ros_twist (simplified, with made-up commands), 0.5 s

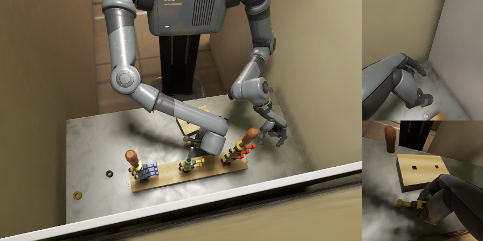R 477 24 27, 13 -24 -96, -89 39 -22, 5, tips 16 31 123, 25 60 124, 6 44 71, -13 41 63. L 543 279 167, 66 -16 -73, -9 -99 14, 29, tips 17 -15 123, 26 -78 125, 6 -43 75, -13 -40 66. Camera 770 -117 949, -40 8 -91, 10 99 4

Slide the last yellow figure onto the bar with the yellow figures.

right_twist: {linear: {x: -0.005, y: 0.005, z: 0.136}, angular: {x: -0.02, y: 0.01, z: -0.29}}
right_gripper: {position: 0.000}
right_thumb: {thumb_x: -0.001, thumb_y: -0.002, thumb_z: -0.001}
right_index: {index_x: 0.000, index_y: 0.000, index_z: 0.000}
right_middle: {middle_x: 0.000, middle_y: 0.000, middle_z: -0.009}
right_ring: {ring_x: 0.000, ring_y: 0.002, ring_z: -0.008}
left_twist: {linear: {x: 0.000, y: 0.000, z: 0.000}, angular: {x: 0.00, y: 0.00, z: 0.00}}
left_gripper: {position: 0.029}
left_thumb: {thumb_x: 0.000, thumb_y: 0.000, thumb_z: 0.000}
left_index: {index_x: 0.000, index_y: 0.000, index_z: 0.000}
left_middle: {middle_x: 0.000, middle_y: 0.000, middle_z: 0.000}
left_ring: {ring_x: 0.000, ring_y: 0.000, ring_z: 0.000}
